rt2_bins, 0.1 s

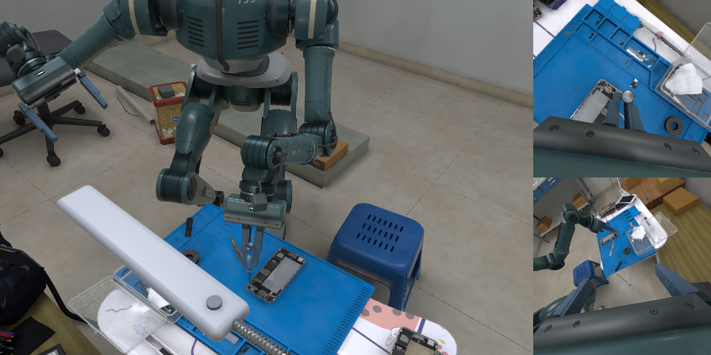R 435 -238 756, 34 72 -60, 78 -57 -24, 110. L 593 143 568, 49 -3 -87, -6 -100 0, 9. Camera 1133 235 1196, -78 -9 -61, -13 99 2

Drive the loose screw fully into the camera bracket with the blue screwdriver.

0 128 128 128 128 128 128 0 128 127 129 128 128 154 255
